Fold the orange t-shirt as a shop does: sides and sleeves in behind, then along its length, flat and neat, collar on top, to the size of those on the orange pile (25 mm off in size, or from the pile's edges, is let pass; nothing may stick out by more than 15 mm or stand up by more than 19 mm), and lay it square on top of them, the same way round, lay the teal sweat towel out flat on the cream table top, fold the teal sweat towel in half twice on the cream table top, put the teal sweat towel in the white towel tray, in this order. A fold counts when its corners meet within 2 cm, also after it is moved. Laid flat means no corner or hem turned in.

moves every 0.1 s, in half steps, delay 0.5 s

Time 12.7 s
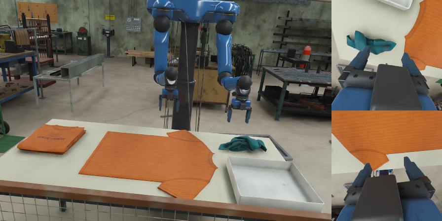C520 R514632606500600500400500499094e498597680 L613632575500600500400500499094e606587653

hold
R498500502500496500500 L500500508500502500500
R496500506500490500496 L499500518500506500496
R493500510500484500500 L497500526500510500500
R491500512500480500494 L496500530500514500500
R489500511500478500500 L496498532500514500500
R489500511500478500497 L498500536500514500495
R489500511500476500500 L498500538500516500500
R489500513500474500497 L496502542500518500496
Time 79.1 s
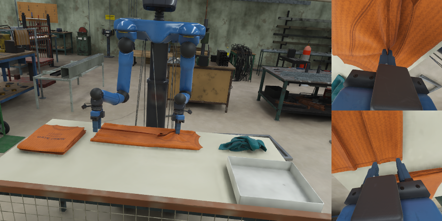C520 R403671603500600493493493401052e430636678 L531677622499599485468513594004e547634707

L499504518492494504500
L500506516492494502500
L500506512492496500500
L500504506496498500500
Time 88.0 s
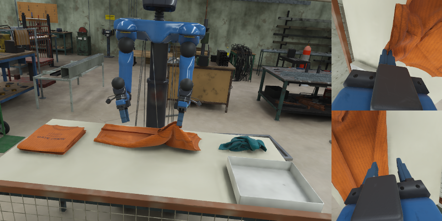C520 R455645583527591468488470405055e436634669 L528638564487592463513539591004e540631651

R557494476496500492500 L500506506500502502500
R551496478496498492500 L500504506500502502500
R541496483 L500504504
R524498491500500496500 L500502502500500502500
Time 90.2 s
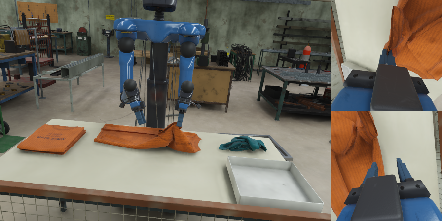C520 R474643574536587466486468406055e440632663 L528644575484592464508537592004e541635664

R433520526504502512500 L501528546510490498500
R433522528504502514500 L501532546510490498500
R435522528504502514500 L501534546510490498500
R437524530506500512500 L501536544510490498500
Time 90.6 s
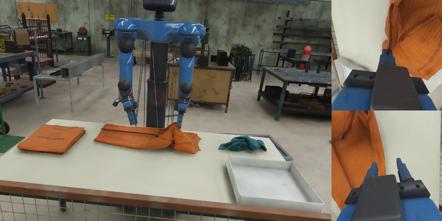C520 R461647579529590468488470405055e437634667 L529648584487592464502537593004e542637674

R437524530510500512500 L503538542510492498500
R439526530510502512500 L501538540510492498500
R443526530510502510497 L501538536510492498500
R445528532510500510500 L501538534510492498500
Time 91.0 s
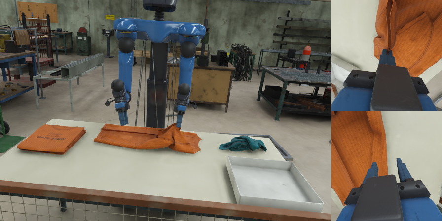C520 R446651585520593471490472404055e434635673 L529655594491595469496530595004e542637684

R449528532510500510500 L501536532510492498500
R453526529508502510500 L499536528510494498500
R455526527508502510496 L499534524510494498500
R459526525508500510500 L501532518510494498500
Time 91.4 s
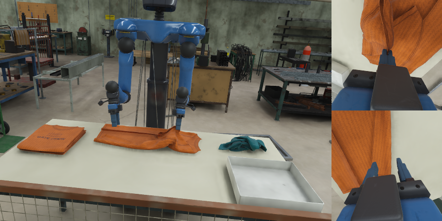C520 R432657591512597477491478403055e433636676 L530663603495597476490524597004e544637691

R465522523506500508500 L500530512508496500500
R469520519506500506500 L500526510508498500500
R475516517506500506500 L500520508510500500500
R486510510 L498512504
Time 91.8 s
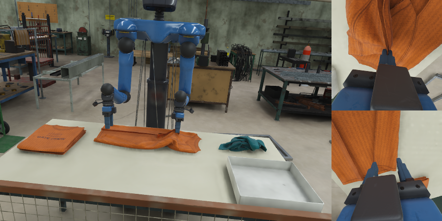C520 R421663598505599484492484402055e432636680 L530671610498599483485517597004e545636696

R496504504
hold
R500498500
hold
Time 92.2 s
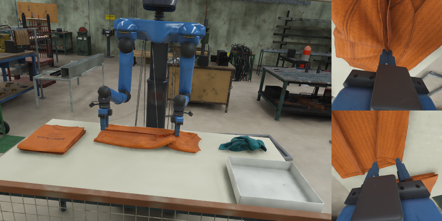C520 R413668603500599489493489401051e432637682 L530678613499599490483510598004e545636695

hold
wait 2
L500500500500500500512
hold
hold
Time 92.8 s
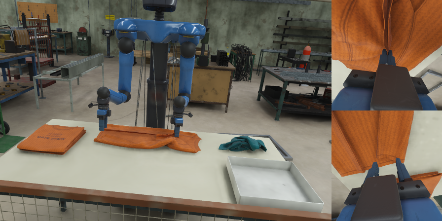C520 R412669604499599490493490401051e432637682 L530679613499600491483508598004e545636695

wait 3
L502498500500500500514
L502496502
L500492504500500500515
L500490506
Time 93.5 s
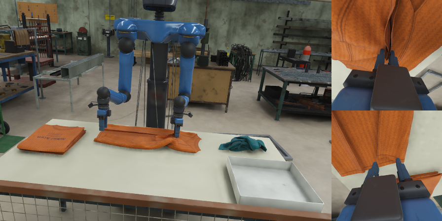C520 R412669604499599490493490401051e432637682 L530679613499600491483508598016e545636695

L500484504500500500507
L500480502
L500476500
L500474498
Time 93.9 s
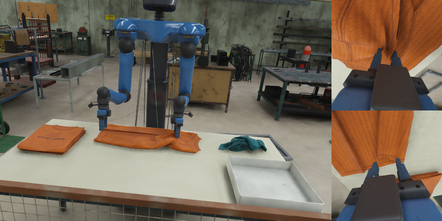C520 R412669604499599490493490401051e432637682 L530678613499600491483508598044e545636695

L500476496
L500478494
L500484496
hold
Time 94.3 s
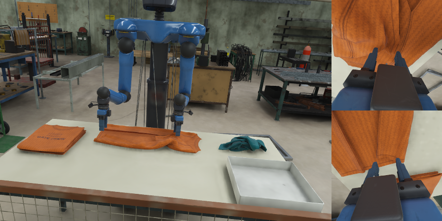C520 R412669604499599490493490401051e432637682 L530674614499600491483508598051e545636695

hold
hold
L498500500500498500500
L498500498502494500497
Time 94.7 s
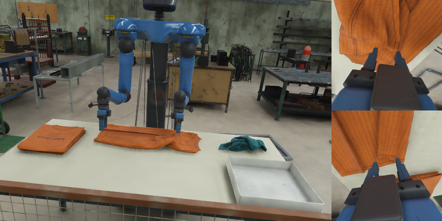C520 R412669604499599490493490401051e432637682 L530669613499600491483508598051e544637693

L498500496502492500500
L496500496502492500500
L496502496502490500500
L496502496502490500500
L498502496502490500500
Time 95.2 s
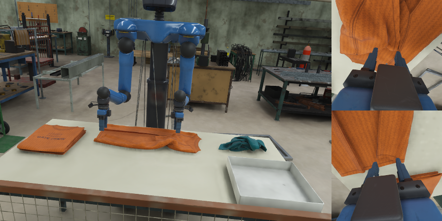C520 R412669604499599490493490401051e432637682 L529669613499600492481508598051e544637692

L498504496502488500496
L496506496502486500500
L496506496504486500500
L498506496504488502500
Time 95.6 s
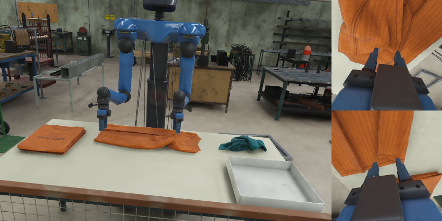C520 R412669604499599490493490401051e432637682 L529670612500600493474506596048e544637690

L498508498502488502497
L498510500502486500500
L498510500504486500500
L498510498504486500500
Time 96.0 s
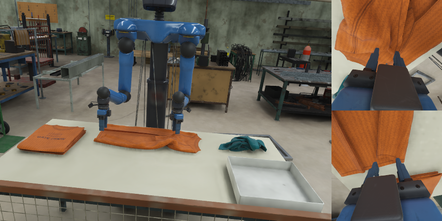C520 R412669604499599490493490401051e432637682 L528671611501600496465504593044e543637688

L498512498502486500497
L498512500502488500500
L500512500502490500500
L500516500500492502500
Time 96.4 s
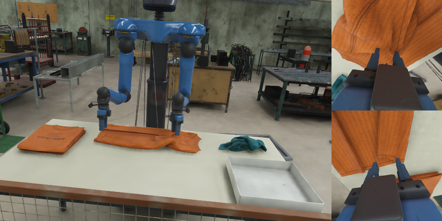C520 R412669604499599490493490401051e432637682 L528673611500600498456502590041e543637687

L500520500
L500522502500500500500
L500524500
L500524500
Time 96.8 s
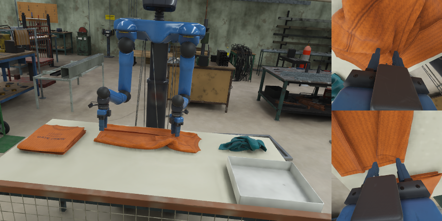C520 R412669604499599490493490401051e432637682 L527676610500600500447500585038e543637686

L500520500
L500512502
hold
hold
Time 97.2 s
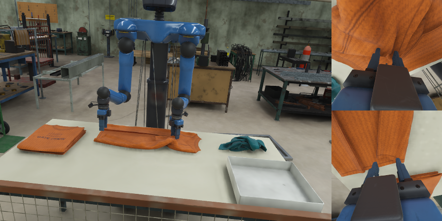C520 R412669604499599490493490401051e432637682 L527681610500600500446500584038e543637687

hold
L500504502502500500508
hold
hold
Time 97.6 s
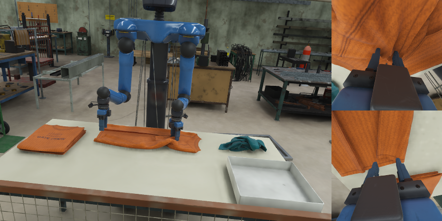C520 R412669604499599490493490401051e432637682 L527683610500600499446501584038e543637688

hold
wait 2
L500504502500500500508
L498504504
L496504508502500500509
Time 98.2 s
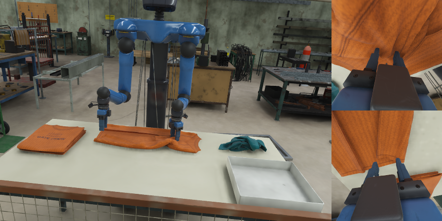C520 R412669604499599490493490401051e432637682 L527683610500600500446500584045e543637688

L496504510
L494504510500500500508
L494504510
L494504510502500500509
L494504510
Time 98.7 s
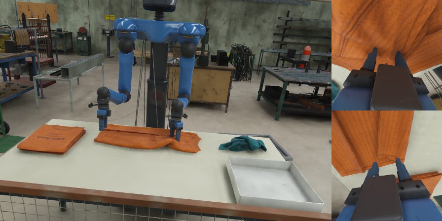C520 R412669604499599490493490401051e432637682 L527683611500600499446500584059e543637688

L496504508500500500508
L496504510
L494504510
L494504510
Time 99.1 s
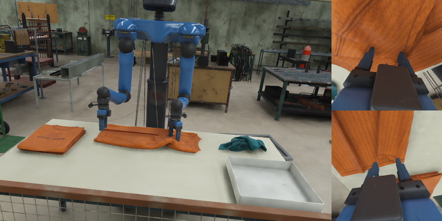C520 R412669604499599490493490401051e432637682 L526683613500600499446501584075e544637690

L496504508
hold
hold
hold
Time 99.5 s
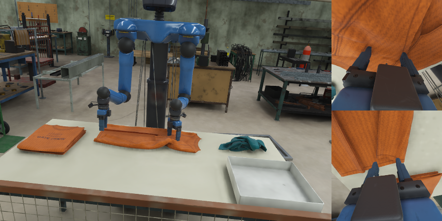C520 R412669604499599490493490401051e432637682 L525683614500600499446501584085e544637691

L500492502
L500478502502502500496
L498468500500504500500
L498462498496508500490
L500462496494510500500
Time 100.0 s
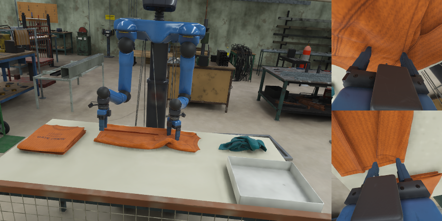C520 R412669604499599490493490401051e432637682 L524683615500600499446501584085e545637692

L500464494492512500495
L500470492492512500500
L500478494496510500500
L500488496498506500500
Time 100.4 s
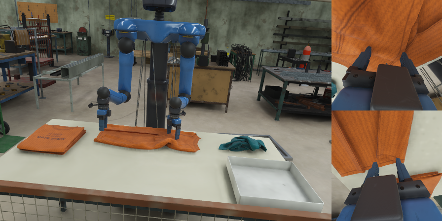C520 R412669604499599490493490401051e432637682 L524679615500600500447500585081e544637691

L500496498
hold
hold
R502500498500502500497 L506500494500504500497
